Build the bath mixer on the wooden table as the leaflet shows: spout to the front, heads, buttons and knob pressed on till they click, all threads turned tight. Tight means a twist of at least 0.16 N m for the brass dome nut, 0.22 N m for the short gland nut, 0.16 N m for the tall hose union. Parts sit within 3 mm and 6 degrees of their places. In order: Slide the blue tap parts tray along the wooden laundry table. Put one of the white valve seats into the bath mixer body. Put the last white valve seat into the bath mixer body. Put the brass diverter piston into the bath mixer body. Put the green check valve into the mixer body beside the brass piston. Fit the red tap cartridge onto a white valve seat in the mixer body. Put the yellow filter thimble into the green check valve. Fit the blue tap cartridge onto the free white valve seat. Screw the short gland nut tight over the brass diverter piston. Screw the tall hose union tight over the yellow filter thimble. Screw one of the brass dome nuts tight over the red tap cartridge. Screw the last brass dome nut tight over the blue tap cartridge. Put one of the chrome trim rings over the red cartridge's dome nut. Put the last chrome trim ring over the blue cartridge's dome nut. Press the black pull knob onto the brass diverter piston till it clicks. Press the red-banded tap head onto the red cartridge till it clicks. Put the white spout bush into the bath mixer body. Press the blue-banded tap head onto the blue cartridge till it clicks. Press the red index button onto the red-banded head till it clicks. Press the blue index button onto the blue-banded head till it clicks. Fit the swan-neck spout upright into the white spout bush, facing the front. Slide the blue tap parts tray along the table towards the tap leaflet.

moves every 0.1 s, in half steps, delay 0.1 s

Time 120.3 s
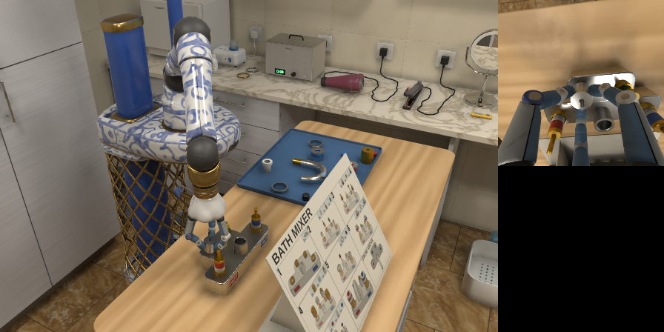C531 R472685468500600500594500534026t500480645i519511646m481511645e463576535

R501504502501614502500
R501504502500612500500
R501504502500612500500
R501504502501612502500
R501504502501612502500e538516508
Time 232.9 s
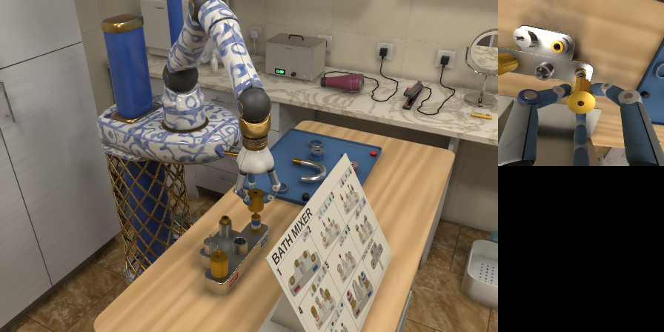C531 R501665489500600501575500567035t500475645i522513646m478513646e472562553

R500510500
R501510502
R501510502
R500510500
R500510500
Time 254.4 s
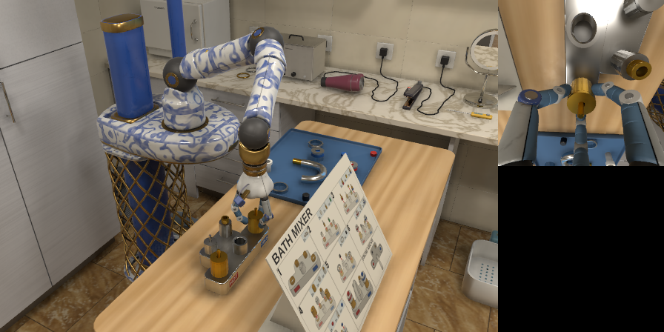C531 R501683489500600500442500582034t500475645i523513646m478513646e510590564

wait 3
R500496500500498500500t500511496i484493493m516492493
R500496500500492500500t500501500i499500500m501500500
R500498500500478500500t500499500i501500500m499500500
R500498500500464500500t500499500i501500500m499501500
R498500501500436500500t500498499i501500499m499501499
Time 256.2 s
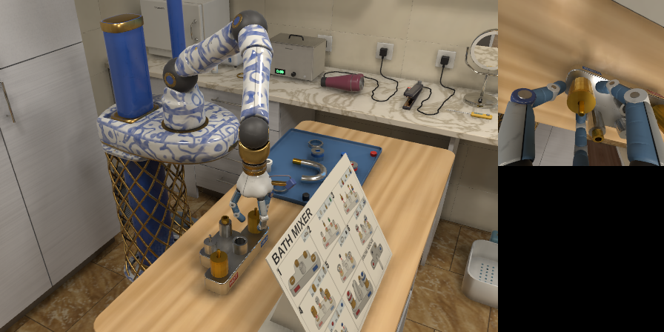C531 R501682489500600500446500416052t500466647i529517646m470517647e499578559

R499500498502394499500
R500498500502394499500
R500500500499396498500e476486489
R500500500499396498500
R498500501500394500500
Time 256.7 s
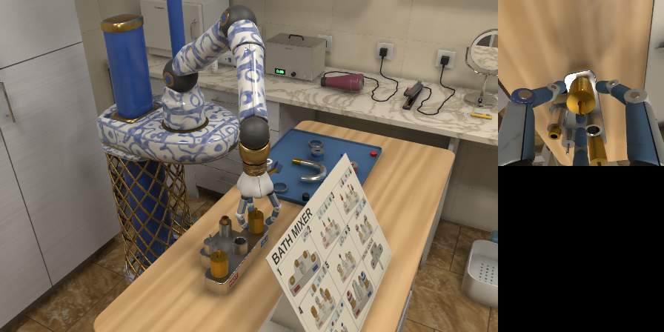C531 R501683489500600500540500408052t500466647i529517646m470517647e491573555

R499498498500394500500
R500498500502402499500
R500498500502440499500
R500500500500478500500
hold
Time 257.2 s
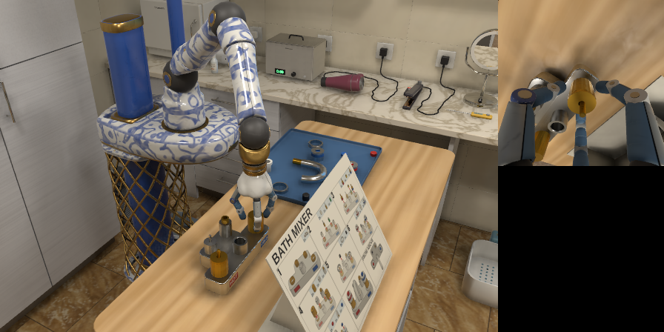C531 R501682489500600500592500461052t500466647i529517646m470517647e484571552

R500500500
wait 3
R500500500
hold
hold
R500500500500502500500t500505500i496498501m505497500
R500500500500504500500t500511500i491495501m510494500
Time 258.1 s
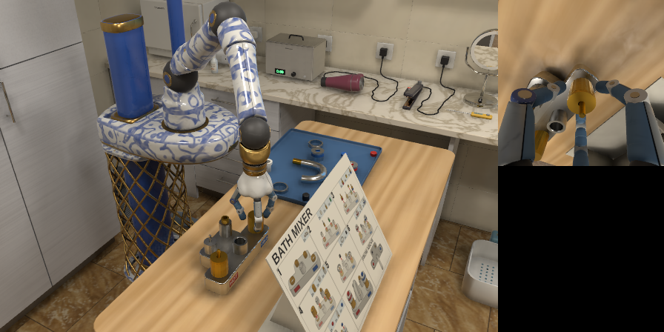C531 R501683489500600500592500461052t500466647i529517646m470517647e485571552

R500500500500508500500t500511500i490494500m510495500
R500500500500510500500t500506498i492495497m509495497
R500500500500512500500t500512494i483490491m517490491
R500500500500522500500t500520489i473485483m527484483
R500498500500556500500t500522490i471485483m528484483
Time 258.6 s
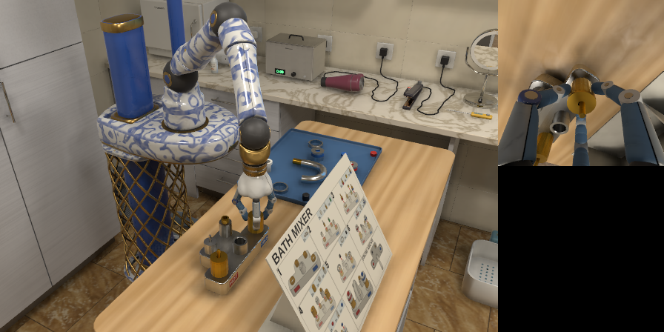C531 R501683489500600500588500453035t500474646i524512646m478513646e485571552

R498498501500590500500t500521490m527484483e530510515
R500498500500604500500
R500498500500608503500i471487483
R500498500500608503500i471487484
R500498500500608500500
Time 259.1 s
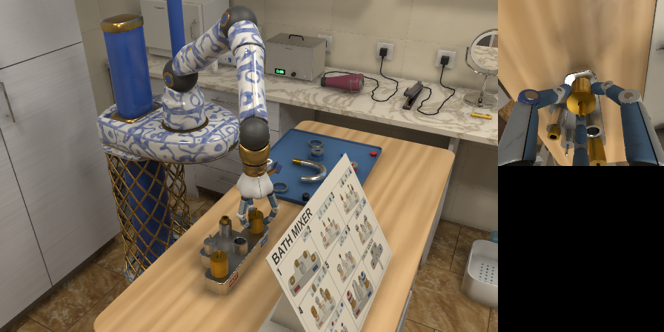C531 R501683489500600500523500403035t500475646i523512646m478512646e492574555

R500498500500608500500
R500498500500608500500
R500498500500608503500e532522518
R500498500500604503500
R500498500500586500500
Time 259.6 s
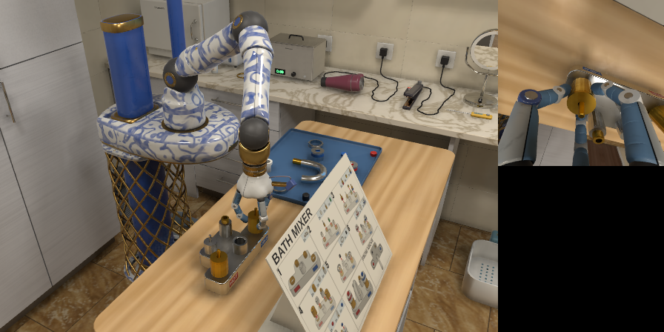C531 R501683489500600500431500428035t500475646i523512646m478512646e499578559

R500498500500566500500
R499498498500554500500
R499498498501552502500
R499498498501552502500
R500498500498552501500e516514510
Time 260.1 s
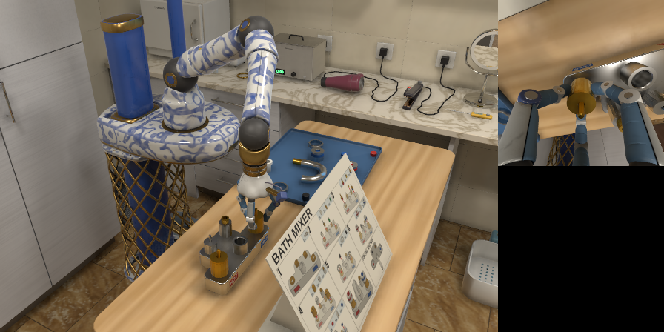C531 R501683489500600501402500479034t500475645i524512646m478513646e503582560

R499498498498554501500i470489484m526482483
R499498498500552500500
R499498498500540500500i469492484m524480484
R499498498500526500500
R500500500500492500500m524478483
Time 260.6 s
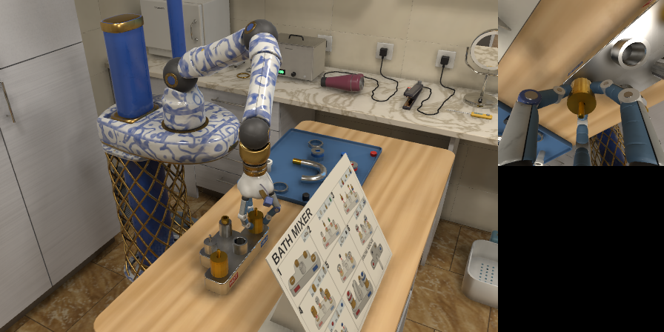C531 R501683489500600500402500520035t500475645i525510646m480515646e506585562

Ri468494483m523477483
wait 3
Rt500513495i480495492m516487491
Rt500502499i496499499m503497499
Rt500499500i501500500m499500500
Rt500499500i501501500m499500500
Rt500499500i501501500m499500500
Rt500498500i501502500m498501500
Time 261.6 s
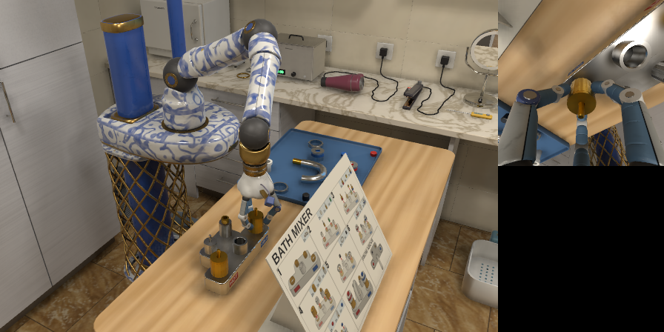C531 R501683489500600500401500515039t500473646i526512646m476516646e506584562

Rt500492500i505505500m492504500
Rt500486501i510509500m488505500
Rt500489501i508507500
hold
Rt500498500
hold
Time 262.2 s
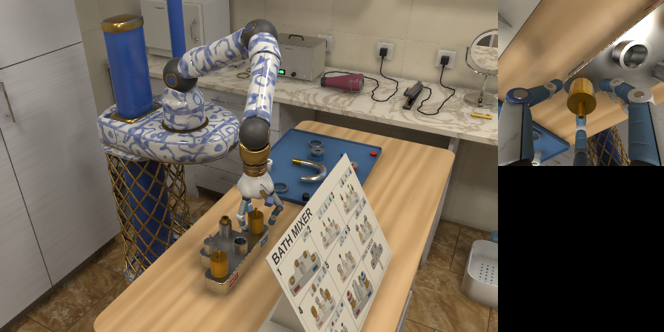C531 R501683489500600500401500515065t500460647i535520646m465520647e506584562

R500492500
R500476500
R500456503500498500500
R501434507500496500500
R505430519500490500500
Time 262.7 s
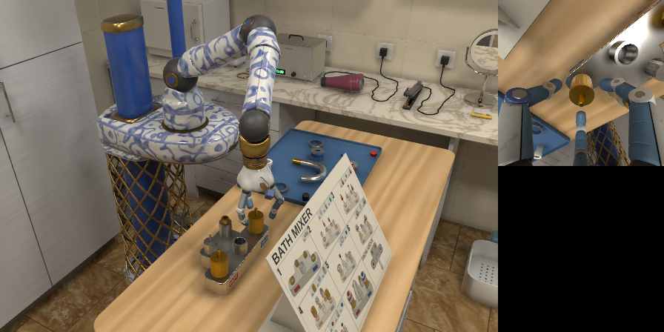C531 R501676489500600500401500514066t500459647i535520646m464521647e505582564

R514444540500476500500
R519470559501466502500e497464551
R522494569501462502500e500470554
R523514574503460500500e499474550
R524524571502460499500e498480542
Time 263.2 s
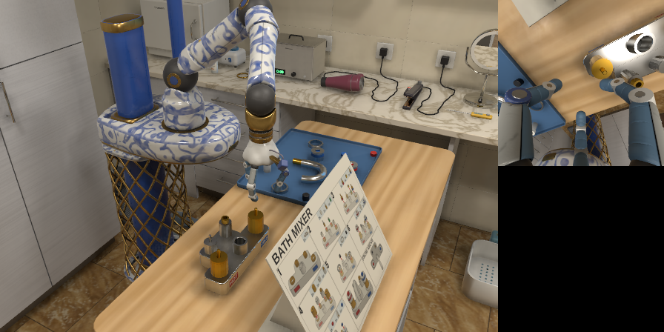C531 R506667503500600499401500488066t500459647i535520646m464521647e503571576

R521528568500462500500e497482541
R522530569501462502500
R522530569501460502500
R522530569500460500500
R522530569500462500500
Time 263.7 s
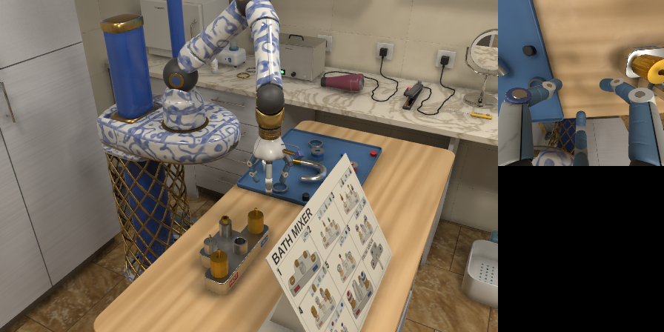C531 R512675521500600500412500453066t500459647i535520646m464521647e502566586

R522530569502462499500
R521530568503462500500
R521532568501462502500
R521534565500460500500
R521536561500462500500
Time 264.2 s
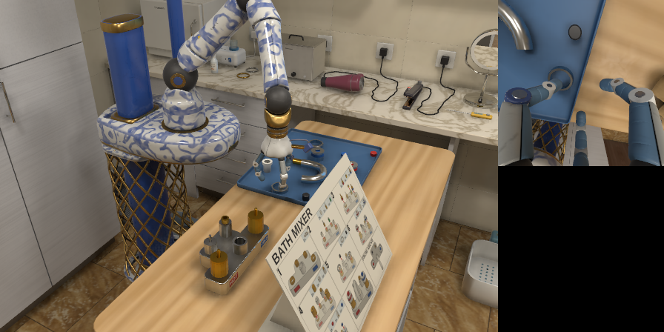C531 R518684540500600500434500425066t500459647i535520646m464521647e501563594

R515536550502470499500
R509530534502484499500
R505518516
R502508506
hold
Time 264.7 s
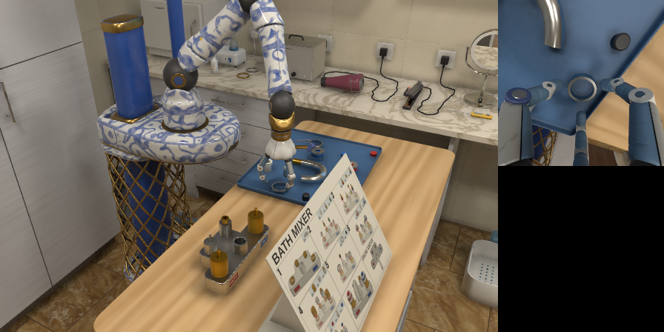C531 R521691549500600500449500414066t500459647i535520646m464521647e502565596

hold
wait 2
R499504496
R498512494
R499520496
R499522498
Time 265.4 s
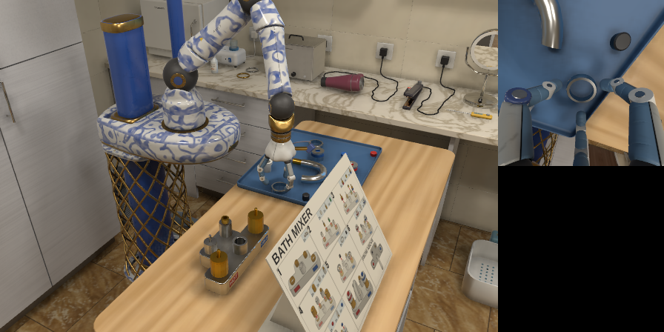C531 R521693549500600500449501414066t500459647i535520646m464521647e503565595

R499518498e514514499
R500514500e511512501
R500508500e504506499
Re499500498
Ri501501501
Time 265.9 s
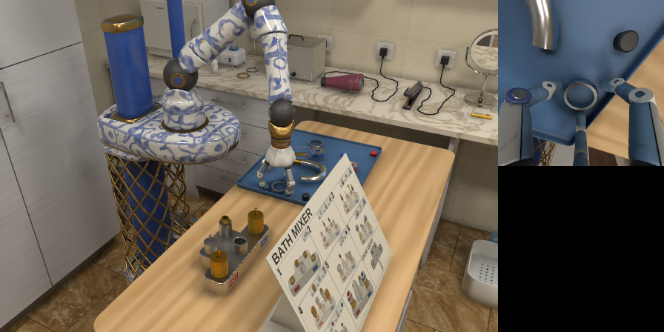C531 R521697548500600500449500414065t500459647i535520646m464520646e505568594

hold
R500502500500500500500t500503500i498500501m502499501
Rt500508500i493497500m507496500
Rt500506500i496498500m505498500
Rt500504499i493497499m507497499
Rt500508498i488493497m512493497
Rt500513496i482490494m518490494
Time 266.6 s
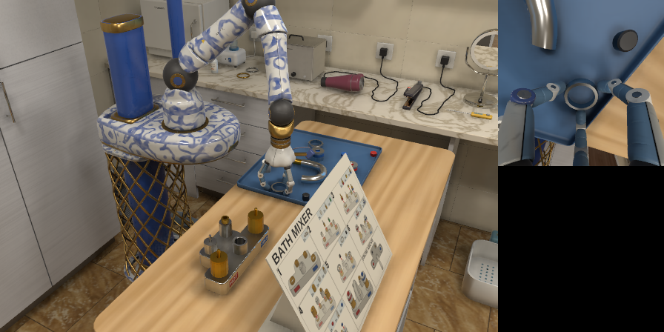C531 R521697548500600500449500414055t500465646i531518646m469518646e505568594

R498498501
R498484501
R500464500
R500436500
R500416497
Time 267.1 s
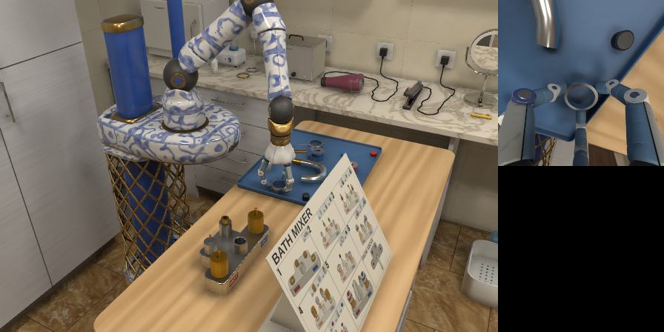C531 R520693548500600500449500414050t500467646i529516646m471516646e503566595

R493404485500504500500
R486404467501508502500
R477422439500508503500
R466448417500508503500
R461470403500508500500
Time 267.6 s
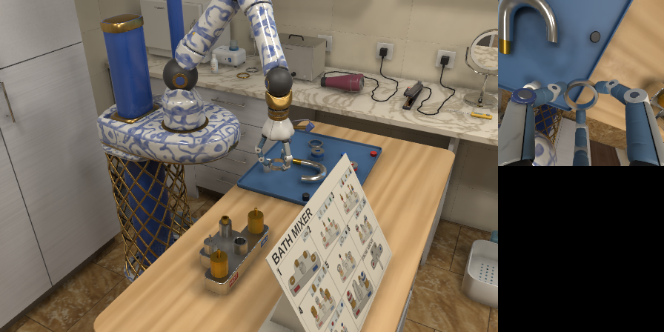C531 R518671542501600500445500416049t500467646i529516646m471516646e492556599

R460486399500508500500
R458492397500508500500e520526435
R457496396500506500500
R457496396498506501500
R456496397498508501500
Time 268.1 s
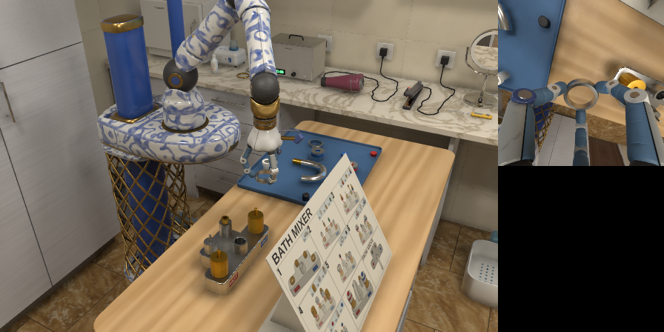C531 R507666515500600501440501420049t500467646i529516646m471516646e495560583

R457496399497508500500
R458496397499508498500
R458496397499508498500
R458496397497508500500
R457496399497508500500
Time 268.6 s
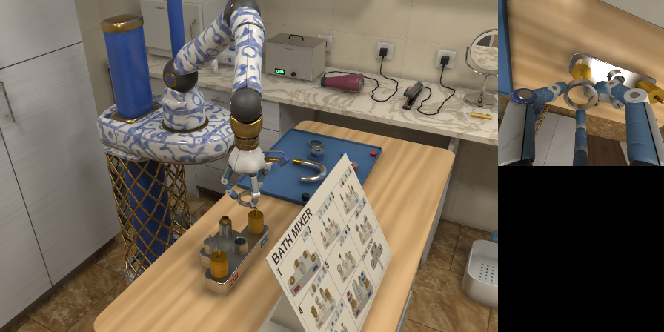C531 R495665487500600501434501425049t500467646i529516646m471516646e494570561

R458498397497506500500e474556420
R458500397499506498500e466562420
R458500400499508498500e456566420
R464504414497508500500
R471510429
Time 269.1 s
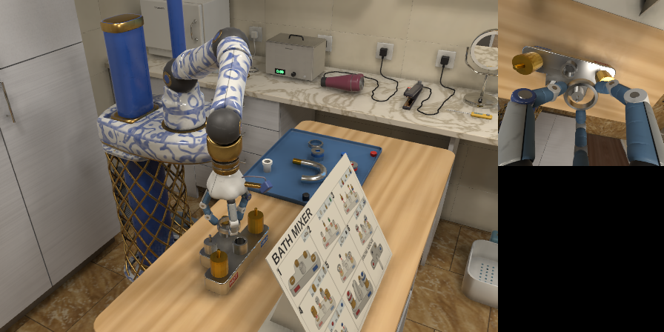C531 R484665460500600501429501430050t500467646i529516646m471516646e485586539

R484512454497502500500
R491514476
R498508491
R500502497499500498500
hold
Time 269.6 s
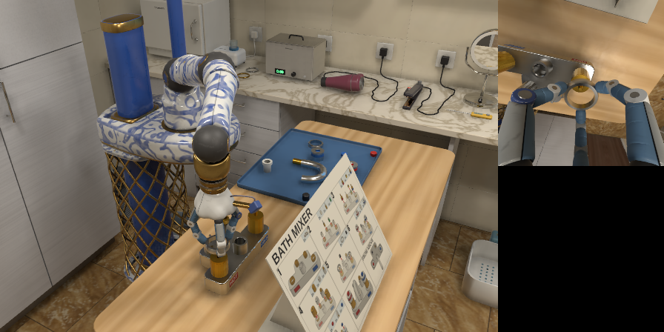C531 R479668449499600500427500431050t500467646i529516646m471516646e477596530

hold
hold
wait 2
R501500502
R500502503
R500504503
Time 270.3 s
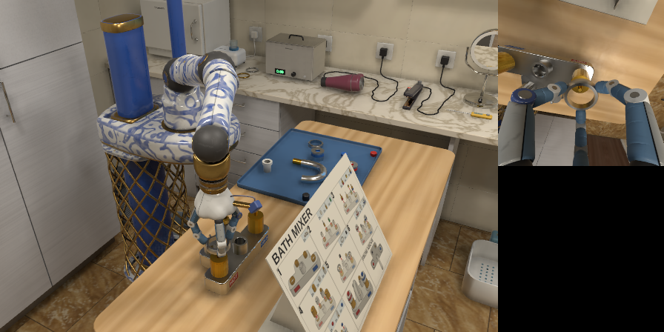C531 R479668449500600500427500431050t500467646i529516646m471516646e477596530

R501506504
R501508504
R501508502
R500510500
R499510498
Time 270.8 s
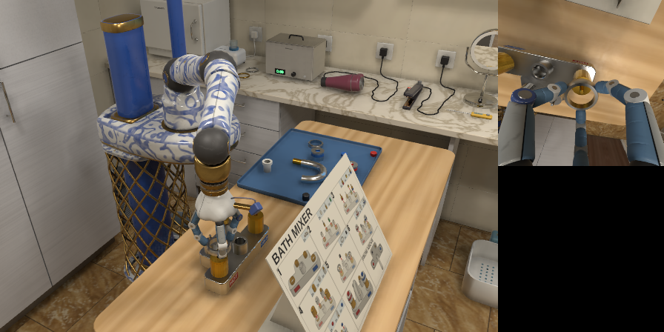C531 R479670450500600500428500431050t500467646i529516646m471516646e478596531

R498510501
R498510501
R500510500
R500510500
R500510500
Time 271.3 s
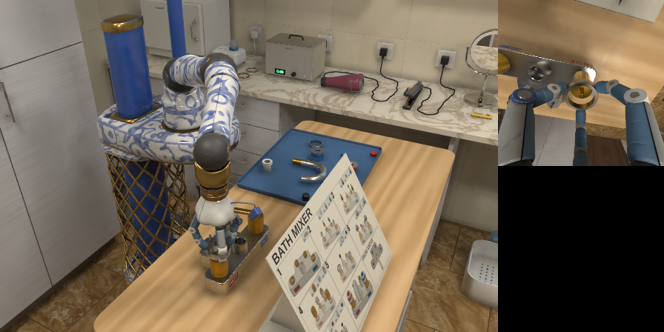C531 R479673450500600500427500431050t500467646i529516646m471516646e479597530

R500512500
R500512500
R500510500
R500510500
R500510500
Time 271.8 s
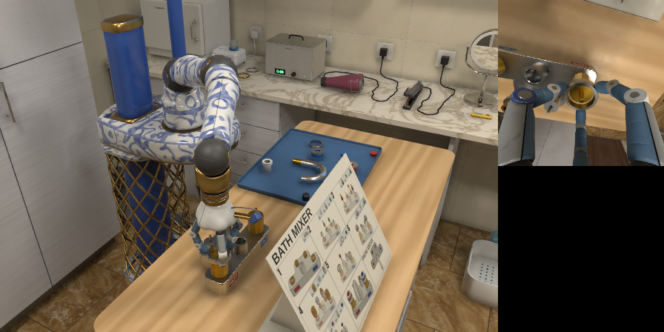C531 R479676450500600500427500431050t500467646i529516646m471516646e479598530

R500510500
R500510500
R500510500
R500510500
R500510500
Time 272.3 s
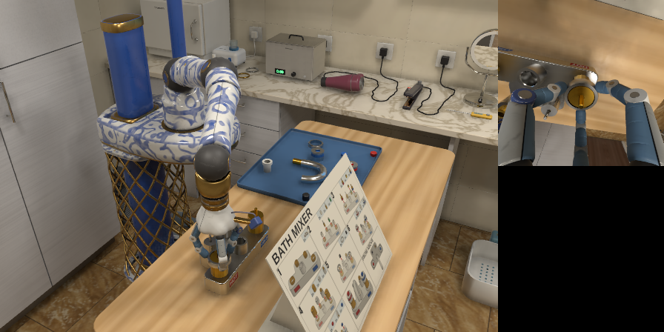C531 R479679450500600500427500431050t500467646i529516646m471516646e479600529

R498512501
R498512501
R501510502
R500510500
R500510500
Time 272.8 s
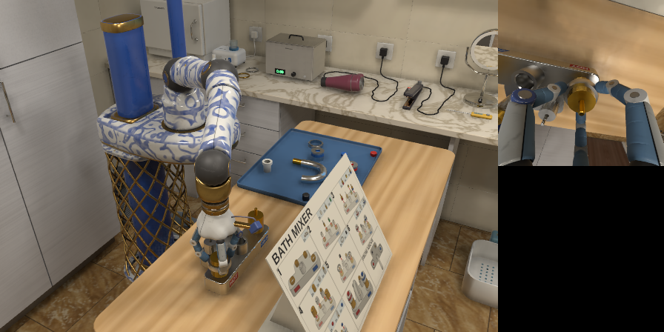C531 R479682450500600500427500431050t500467646i529516646m471516646e479601529

R500510500
R500510500
R500510500
R500510500
R500510500
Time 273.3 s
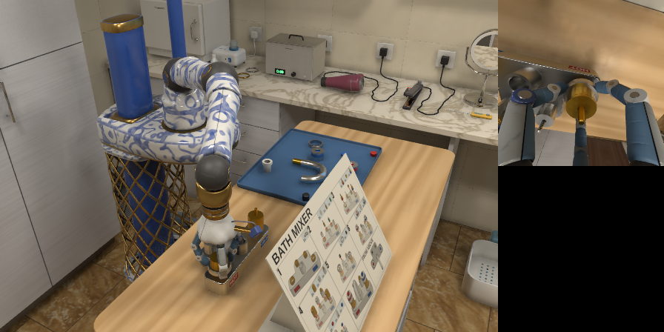C531 R479685450500600500427500431050t500467646i529516646m471516646e479602529

R500512500
R500512500
R500510500
R500508500
hold
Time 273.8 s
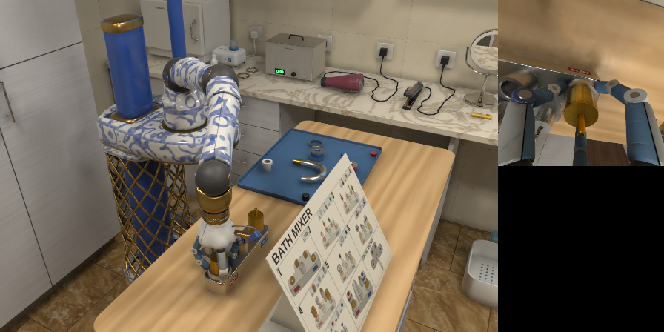C531 R479688450500600500427500431049t500467646i529516646m471516646e479604528

hold
Rt500506499i492496498m508496498
Rt500499500i499500500m500500501
Ri501500500m499500500
Rt500499500i501501500m499501500
Rt500498500i502501500m499501499
Rt500498500i503502500m498501500
Rt500494500i506504501m495503500
Rt500493500i507504501
Rt500494500i508505501
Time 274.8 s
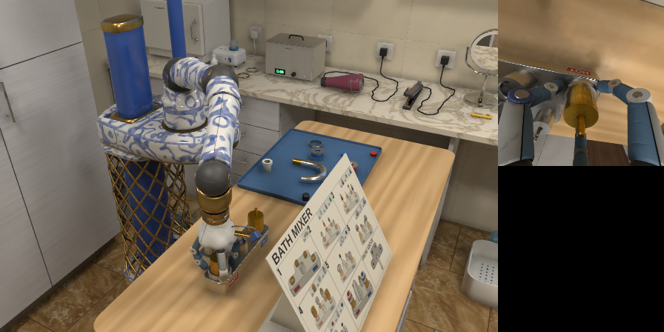C531 R479688450500600500427500431059t500461646i532518645m466519646e479604528

Rt500498500i507504501
R501492502i503502501
R501476502t500501501i499500501
R500452500i497499500
R500428500500498500500
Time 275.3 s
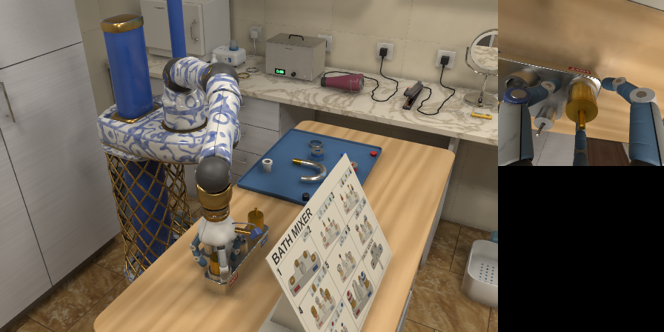C531 R479685450500600500427500431068t500458647i538522647m464520646e479603529

R507414515500492500500
R516414539500482500500e525434541
R529432564500476500500
R539462584501472502500
R544488596501472502500
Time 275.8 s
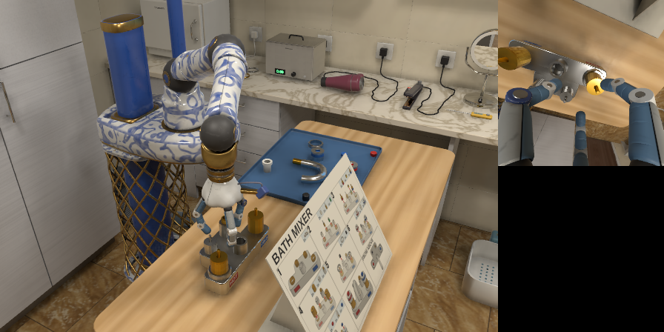C531 R484666460501600499438500422066t500459647i536521647m464520646e484587538

R546502602501472502500
R546510602501472502500
R546512599503474500500
R545512600503474500500e520462569
R546512602501472502500
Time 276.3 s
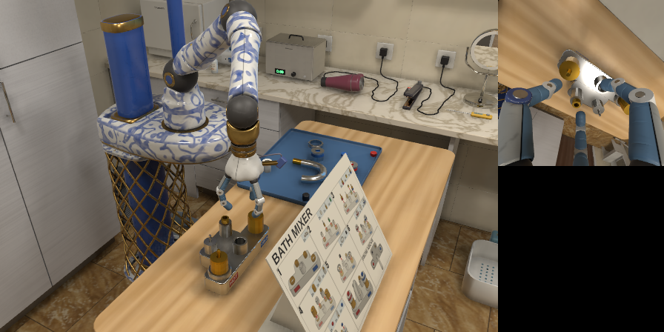C531 R496667486501600499459499409066t500459647i536521647m464520646e492571558

R546512599501472502500
R545512597503474500500
R543512599503472500500
R545512600501472502500
R546512599501474502500
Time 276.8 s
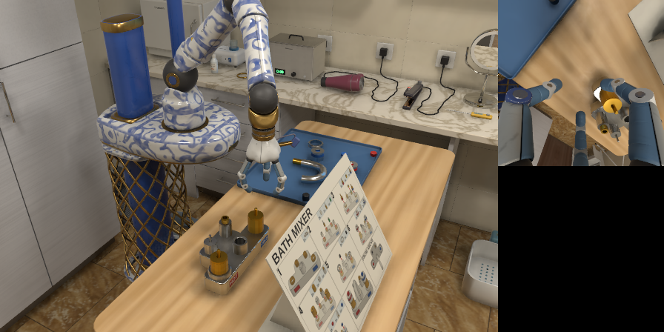C531 R508670512500600499484499401066t500459647i536521647m464520646e493561576

R545512597501474502500
R545514597501472502500
R545512597502472499500e499490552
R543512599502474499500
R543512599503474500500
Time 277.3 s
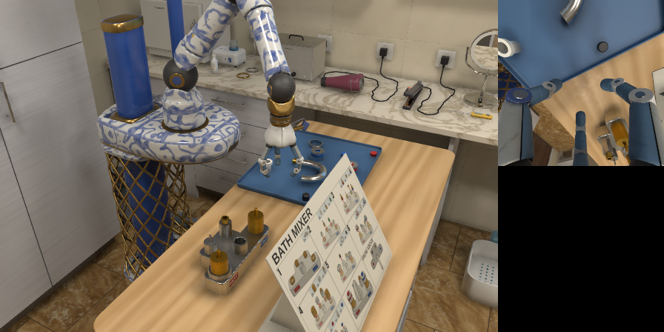C531 R520674538500600499509499400066t500459647i536521647m464520646e492557591

R545512597501472502500
R544512596500472500500
R544512596502474499500
R545512597502474499500
R545512597500474500500
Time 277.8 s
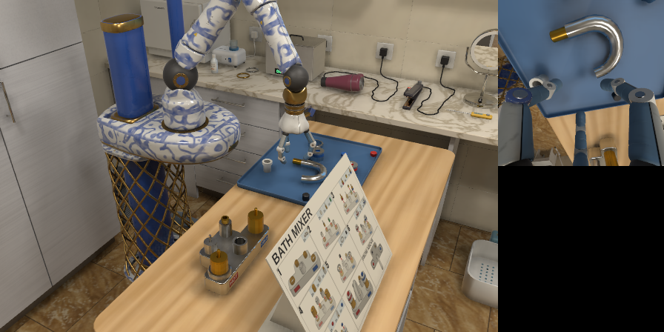C531 R532677565500600500534500406066t500459647i536521647m464520646e492556603

R545512597501472502500
R544512596503472500500
R545512597502474499500
R545512597502474499500e510518548
R543512599502472499500
